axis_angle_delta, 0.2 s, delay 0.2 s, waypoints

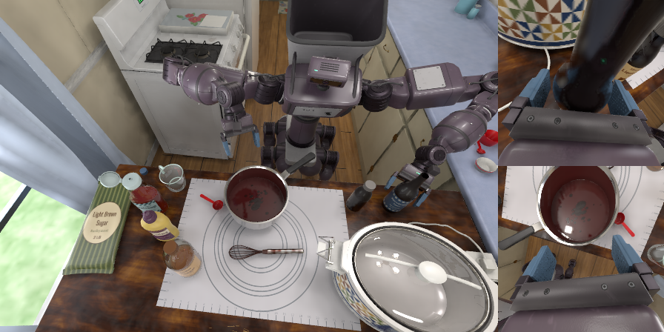R 574 -291 240, 50 23 -84, 42 -91 0, 94. L 629 286 99, 74 -51 -45, -57 -82 -1, 94. Camera 1063 -200 861, -55 -8 -83, -11 99 -2

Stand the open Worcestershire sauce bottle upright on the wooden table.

right position: 0.0 -0.2 0.2; rotation: -0.31 0.29 -0.91 0.7
left position: 0.0 0.2 0.0; rotation: -0.45 0.88 0.16 0.5
